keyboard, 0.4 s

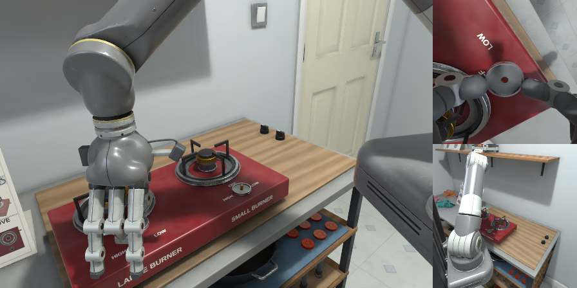R -165 342 401, -1 100 -3, -5 -3 -100, 35, tips 0 -31 158, 30 95 176, 0 28 160, -30 95 176. Base. Camera 1289, -3 43 90, 100 6 0

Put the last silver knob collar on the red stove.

> f24 x15
